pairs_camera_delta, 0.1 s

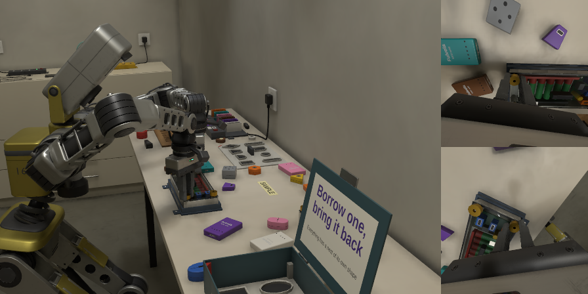R -96 133 1486, 3 95 31, -59 26 -76, 20. L -73 65 1697, 3 95 30, 5 30 -95, 19. Base. Camera 1430, -3 -95 -30

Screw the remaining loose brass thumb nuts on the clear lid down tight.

R: position x=+0 y=-1 z=-1 rotation rx=+0.8 ry=+27.6 rz=+8.8 grip=-19 | L: position x=+0 y=-1 z=+1 rotation rx=+0.8 ry=+27.6 rz=+8.8 grip=-19 | base forward=+0 left=+0 turn_left=+0.0
